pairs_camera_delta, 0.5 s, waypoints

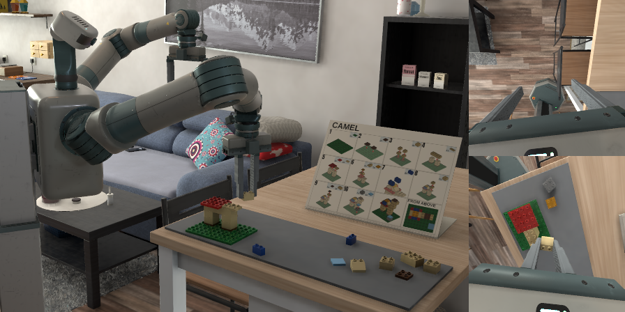R 34 103 1703, 0 97 26, 91 -10 40, 30. L -168 -225 2171, -1 97 25, 86 14 -49, 128. Base. Camera 1546, 1 -97 -26

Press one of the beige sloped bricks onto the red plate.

R: position x=-92 y=-11 z=+22 rotation rx=+0.1 ry=-24.2 rz=-5.8 grip=-10 | L: position x=+0 y=+0 z=+0 rotation rx=+0.4 ry=+0.4 rz=-0.2 | base forward=+0 left=+1 turn_left=+0.0
